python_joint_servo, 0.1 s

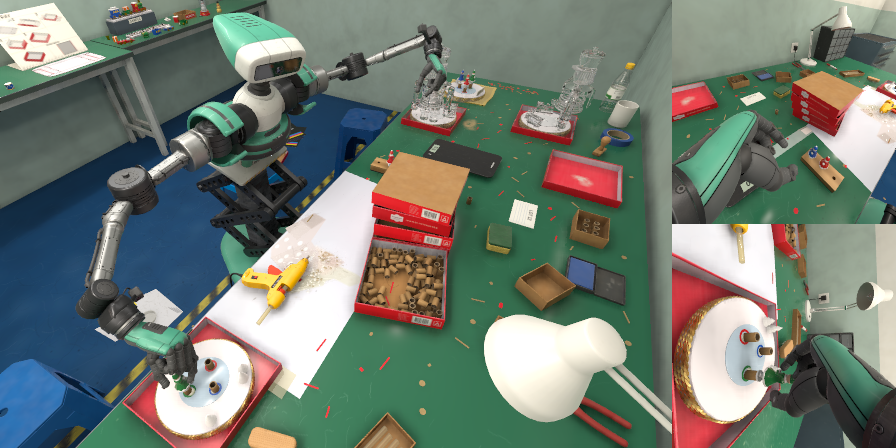R joints 102 93 -85 50 135 -56 -110, 484 -768 96, 42 -44 -79, 76 64 5, 20, tips 15 23 124, 15 71 126, 6 43 74, -10 40 66, -22 39 60. L joints 101 74 -55 68 127 -92 -4, 539 400 260, -24 -62 -74, -93 37 -1, 16, tips 15 -25 124, 15 -68 126, 7 -43 74, -10 -40 66, -21 -39 60. Torso joints 117. Base. Camera 921 -846 809, -38 61 -70, 86 51 -2
right.servo_j([1.772, 1.629, -1.483, 0.881, 2.351, -0.969, -1.913])
right.gripper.move(0.020)
right.move_thumb(0.015, 0.023, 0.124)
right.move_index(0.015, 0.071, 0.126)
right.move_middle(0.006, 0.043, 0.074)
right.move_ring(-0.010, 0.040, 0.066)
right.move_little(-0.022, 0.039, 0.060)
left.servo_j([1.759, 1.288, -0.961, 1.192, 2.217, -1.600, -0.062])
left.gripper.move(0.016)
left.move_thumb(0.015, -0.025, 0.124)
left.move_index(0.015, -0.068, 0.126)
left.move_middle(0.007, -0.043, 0.074)
left.move_ring(-0.010, -0.040, 0.066)
left.move_little(-0.021, -0.039, 0.060)
torso.move(0.117)
base.move(0.000, 0.000, 0.000)

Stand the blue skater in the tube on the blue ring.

right.servo_j([1.804, 1.639, -1.408, 0.908, 2.243, -1.023, -1.836])
right.gripper.move(0.019)
right.move_thumb(0.015, 0.022, 0.124)
right.move_little(-0.021, 0.039, 0.059)
left.move_index(0.015, -0.068, 0.125)
left.move_middle(0.006, -0.043, 0.074)
